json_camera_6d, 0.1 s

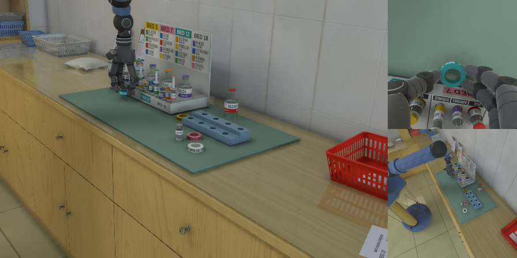R -278 -164 1824, -3 93 35, -72 -27 64, 38, tips 0 -32 177, 15 30 178, -15 27 178. Base. Camera 544, 4 -94 -34
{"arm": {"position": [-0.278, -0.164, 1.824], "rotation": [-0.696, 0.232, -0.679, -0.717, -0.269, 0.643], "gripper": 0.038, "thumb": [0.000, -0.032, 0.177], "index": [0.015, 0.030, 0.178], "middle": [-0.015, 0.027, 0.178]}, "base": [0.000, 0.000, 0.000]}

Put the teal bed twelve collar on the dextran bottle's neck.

{"arm": {"position": [-0.267, -0.190, 1.799], "rotation": [-0.697, 0.229, -0.680, -0.717, -0.268, 0.644], "gripper": 0.023, "thumb": [0.000, -0.028, 0.176], "index": [0.015, 0.025, 0.177], "middle": [-0.015, 0.023, 0.177]}, "base": [0.000, 0.000, 0.001]}
